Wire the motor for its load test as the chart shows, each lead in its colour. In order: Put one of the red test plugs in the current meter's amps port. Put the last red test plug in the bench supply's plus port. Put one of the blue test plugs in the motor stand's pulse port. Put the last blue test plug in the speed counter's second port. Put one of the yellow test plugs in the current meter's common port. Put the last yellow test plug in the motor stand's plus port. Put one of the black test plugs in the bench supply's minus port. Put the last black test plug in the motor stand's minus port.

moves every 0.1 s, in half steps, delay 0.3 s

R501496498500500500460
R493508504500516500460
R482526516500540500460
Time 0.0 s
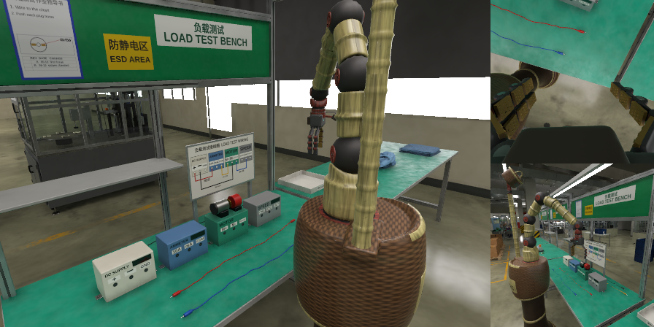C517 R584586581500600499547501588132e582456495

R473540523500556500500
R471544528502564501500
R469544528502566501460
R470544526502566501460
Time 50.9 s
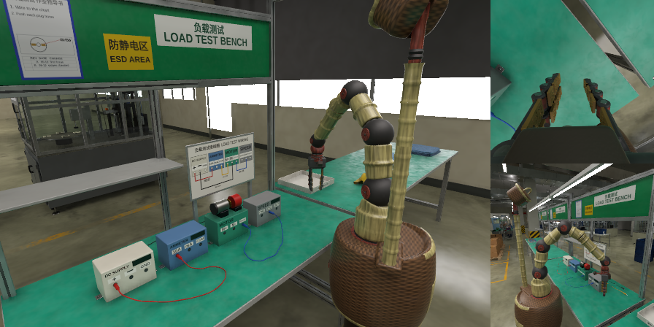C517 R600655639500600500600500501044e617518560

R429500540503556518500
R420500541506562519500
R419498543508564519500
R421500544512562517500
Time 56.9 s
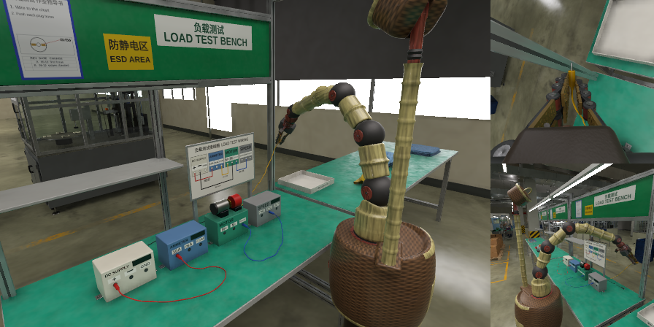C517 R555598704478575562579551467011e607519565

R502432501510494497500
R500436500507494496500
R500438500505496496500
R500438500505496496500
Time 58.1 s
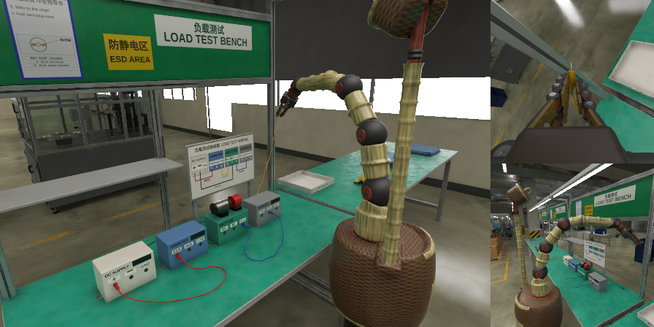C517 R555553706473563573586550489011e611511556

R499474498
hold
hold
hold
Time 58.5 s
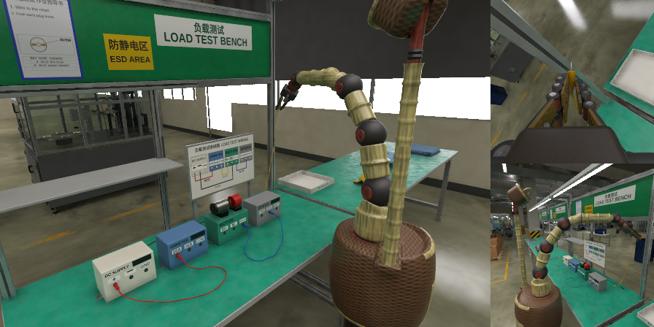C517 R555545707473562574587548492011e611511557

hold
hold
hold
hold
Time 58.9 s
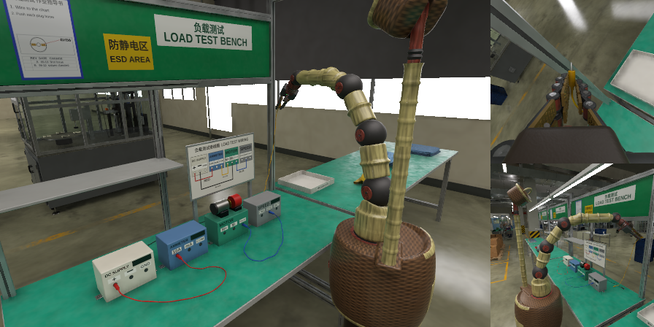C517 R555545707473562574587548492011e611511557

hold
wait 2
R524496474497498497500
R548496450494498493500
R573492424489496491500
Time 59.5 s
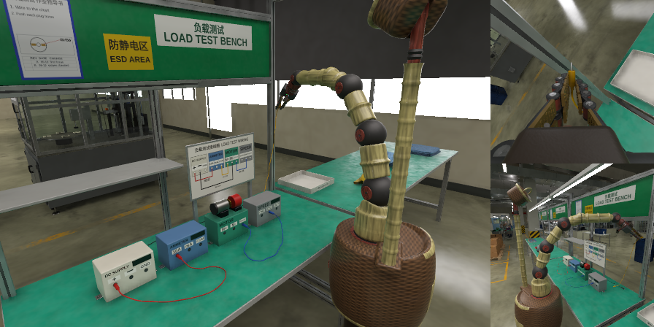C517 R554545707473562574587548492011e611511557

R588492411486496488500
R593494405483496486500
R593498407483496486500
R591500408483496484500
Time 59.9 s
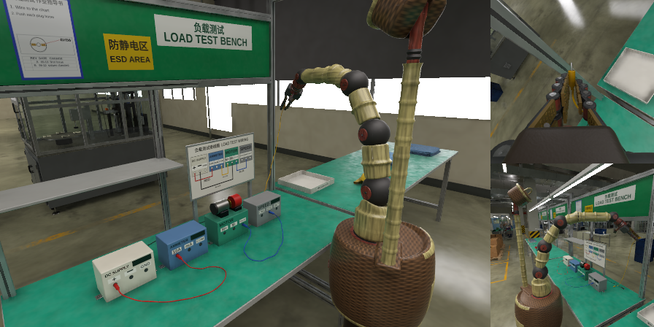C517 R563545698474565571589545491011e615507548

R591500408483496484500
R593498407483498484500
R593496407483498484500
R593496405483498484500
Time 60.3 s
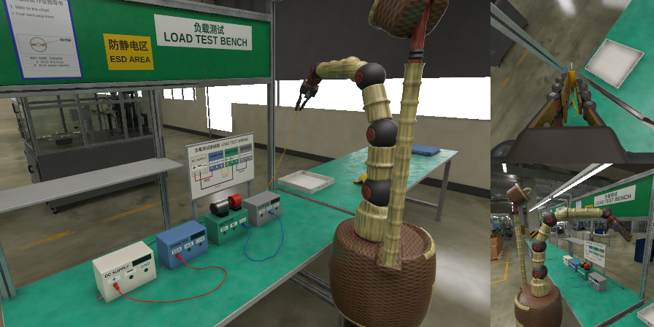C517 R583544679478574563593535491011e623501533

R593496405483496484500
R595496407485496484500
R595496407485496484500
R595496405485498484500
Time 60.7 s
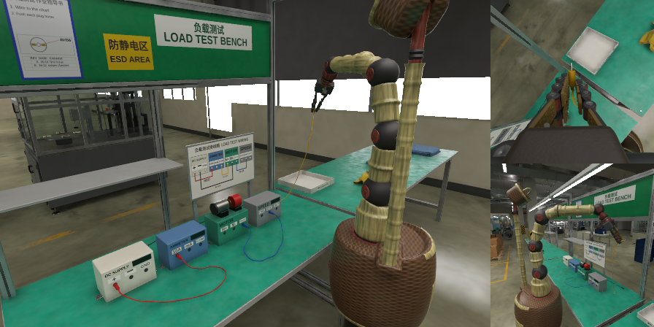C517 R602544660485583554596525490011e628498518

R593496405483498484500
R593496407483496484500
R593498407484496482500
R588506405484496480500
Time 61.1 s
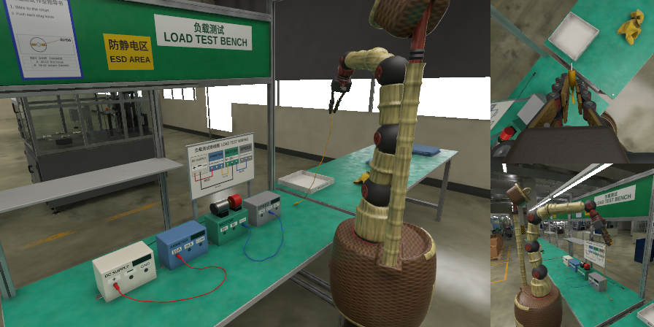C517 R622544640492589546599514491011e629498504

R573522403482496480500
R530554420481490487500
R485586442484486494500
R448602467485484498500
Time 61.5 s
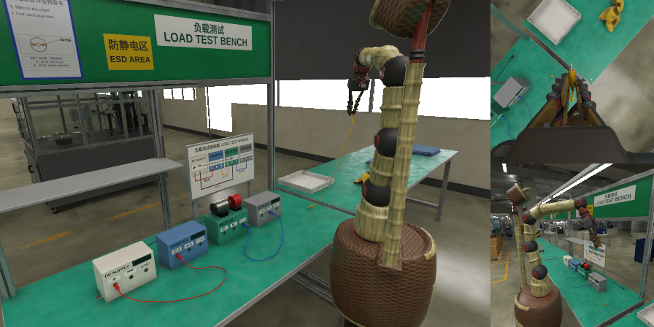C517 R640545621501593536600501494011e628498493

R432602481486484502500
R426600489489484503500
R426600489489486503500
R425598485489486503500
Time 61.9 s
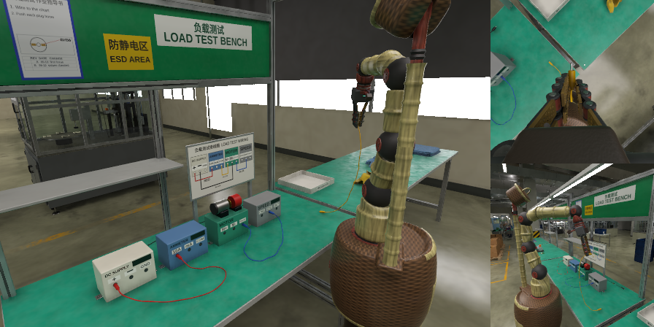C517 R638563607504597525600495505011e628500486

R424598483489486503500
R421594480489484503500
R417590475489484503500
R413584468490484503500
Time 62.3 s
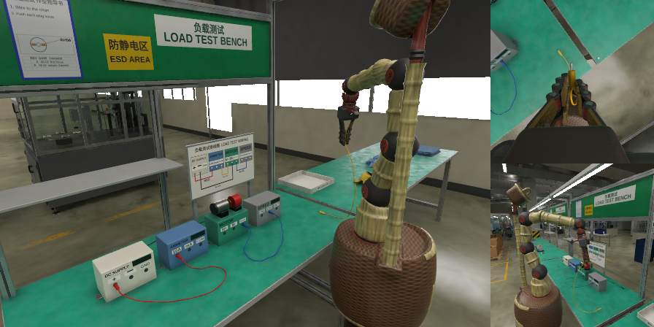C517 R621585605501599516599497515011e631501491

R411580462490486503500
R408572457492486502500
R405568454495486504500
R403560448497486503500
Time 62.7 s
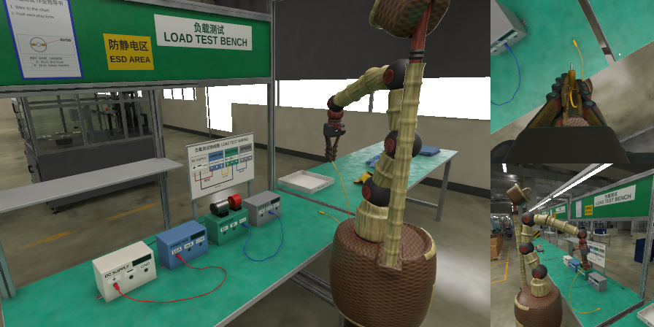C517 R605602600500600509597498525011e632501497

R401554442497488505500
R399546436497488505500
R401540434497488505500
R400534432497488505500
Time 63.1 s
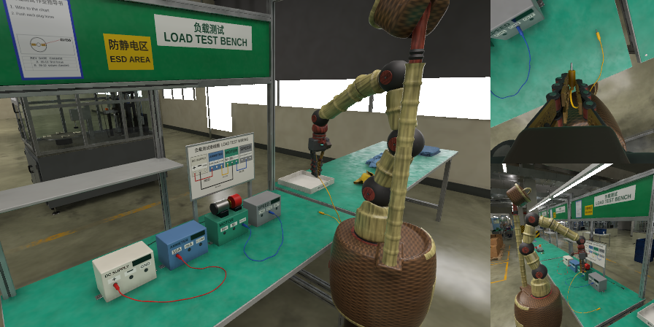C517 R583619589500600505593498536011e630502505

R398530431497488505500
R397528429497488503500
R397528429497488503500
R399530428497488503500
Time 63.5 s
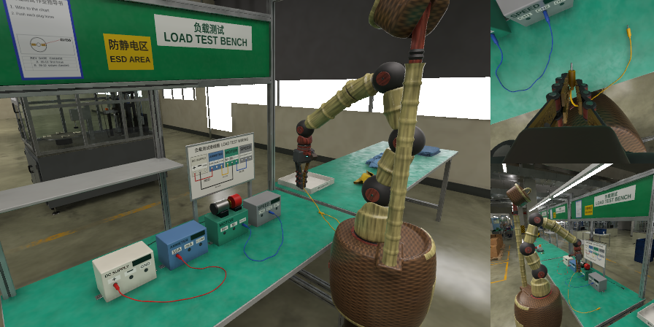C517 R564628576499600504590499543011e627503509

R397528429497488505500
R399528428497488505500
R397528429497488505500
R397528429497490503500
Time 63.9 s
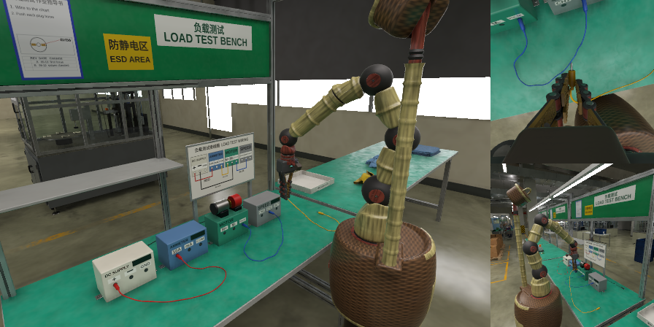C517 R543635561499600503586499551011e617504514

R398528431497490503500
R398530432497488503500
R398534432497488503500
R397538435497490503500
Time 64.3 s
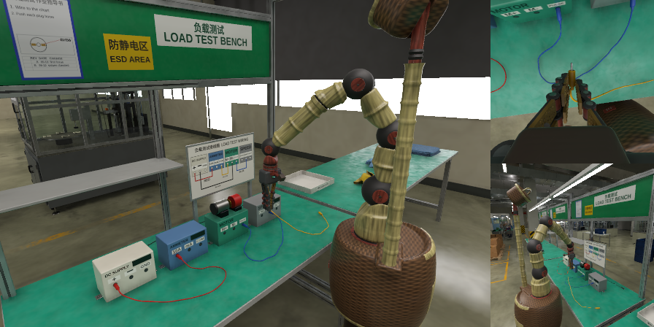C517 R518642544498600503581500559011e597509516

R396542439497490503500
R396546446497492503500
R396552452498496501500
R397560458498498501500
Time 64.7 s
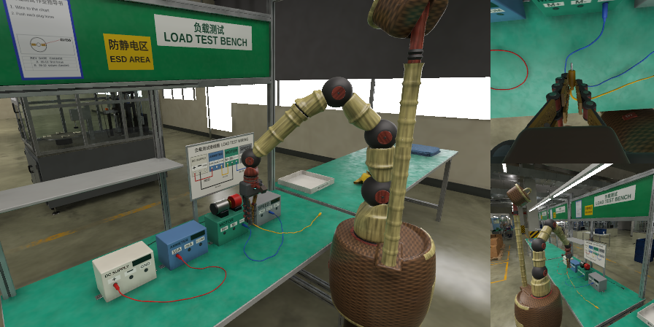C517 R500650531498600502576500565011e583515515

R402564465498498501500
R411560475498498501500
R421550486
R437538504
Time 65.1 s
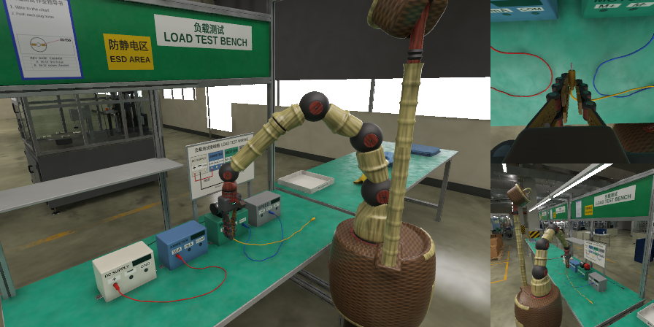C517 R478662520500600501573500568011e562527512

R449528519
R462516528
R473510529
R487504519
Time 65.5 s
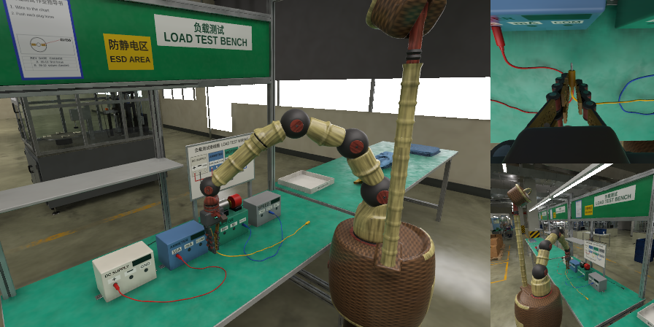C517 R460675517501600500572500569011e545543512

hold
hold
hold
hold
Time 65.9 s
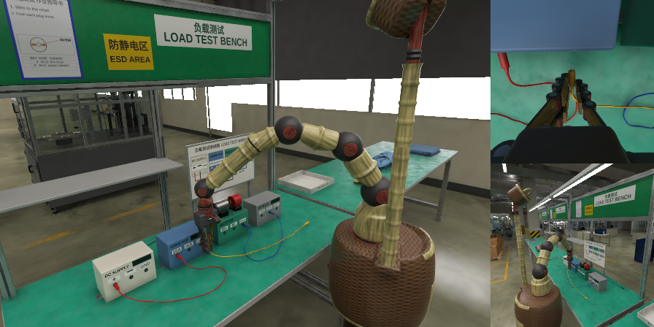C517 R455678521500600499572500569011e542547514

hold
R501496504
R502496506
hold
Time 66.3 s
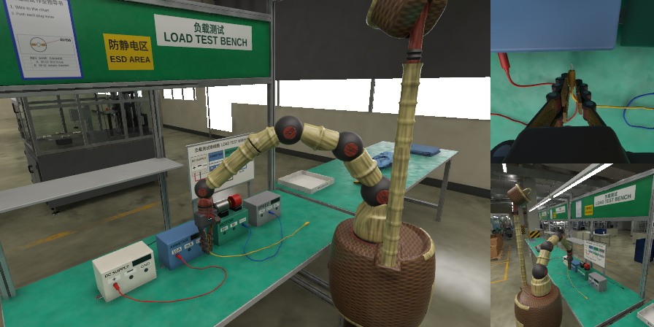C517 R455677521499600500572500569011e542547514

hold
hold
R497496509
R489496520500502500500
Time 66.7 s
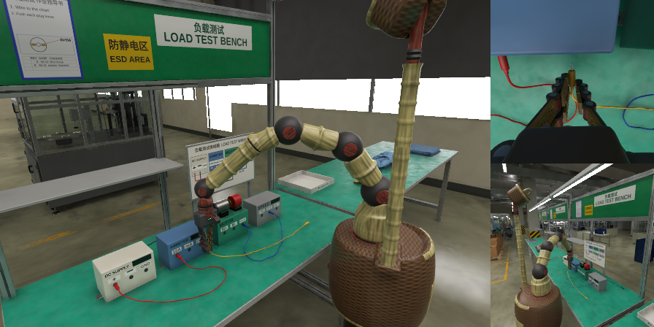C517 R455677522500600500572501569011e542547514

R488496522
R491498517
R493496512
R495494510
R490492516502500501500
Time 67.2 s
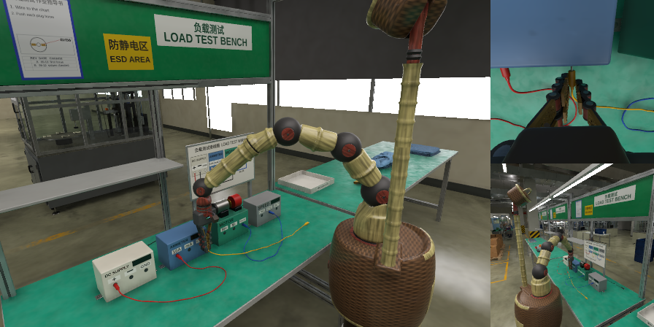C517 R452678525500600500573500568011e541549516

R485490519
R480488525503500503500
R478488525504500505500
R478492525
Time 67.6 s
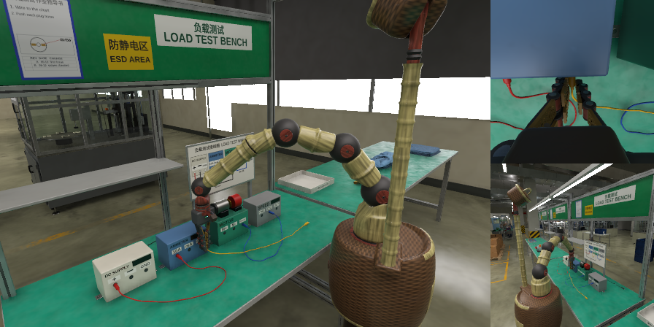C517 R451677527500600500573500568011e540550517

R486496517
R497496505
R507496494501500502500
R508496493
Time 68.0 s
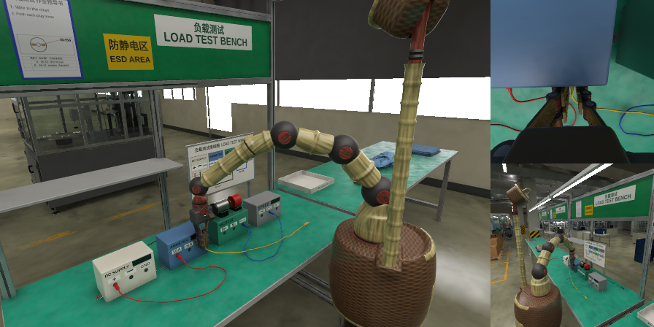C517 R449677529501600500573499569012e538552518

hold
hold
R507496496500500500515
hold
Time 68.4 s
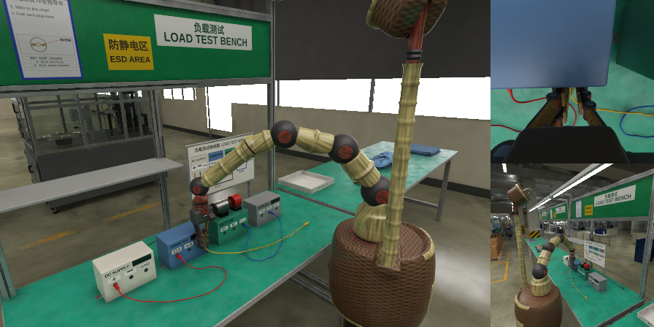C517 R449677529500600500573500568011e539551518

R507496496
hold
hold
R504496499
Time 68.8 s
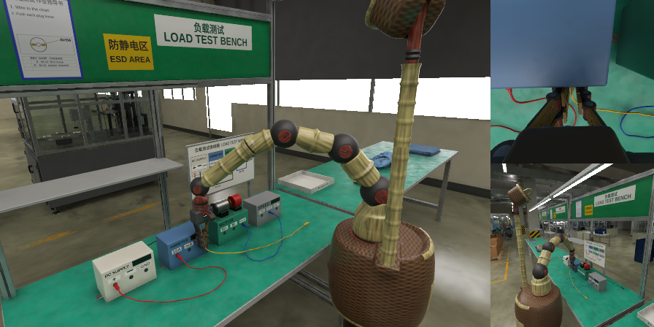C517 R449677529500600501573500568011e539550517

hold
hold
R508482500500502500517
R518458497500504500500
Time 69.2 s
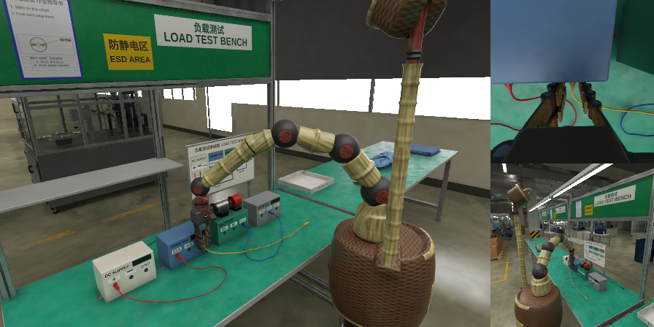C517 R450677528500600500573500569027e539550517

R544444501500514500500
R582452517500530500500
R607468537500540500500
R612484554500540500500
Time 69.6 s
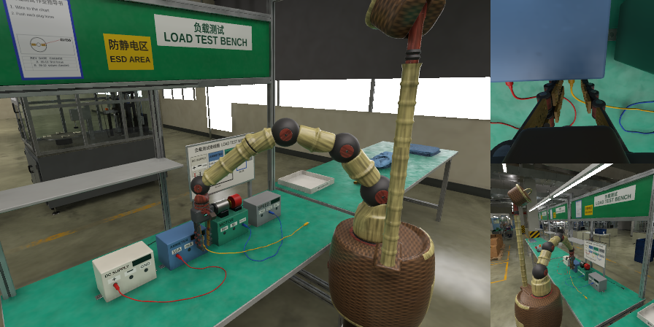C517 R452673528500600500575500567041e544544517

R610494561500540500500
R611500565499540498500
R611498565499542498500
R611498565502542499500
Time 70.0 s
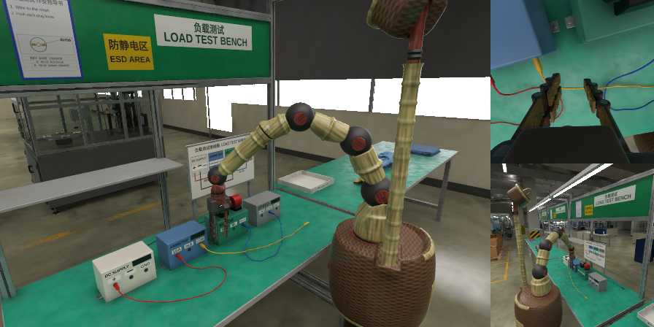C517 R473667536499600501590501544044e559531521

R611498565502542499500
R611498565501542498500
R611498565501542498500
R609498565501542498500
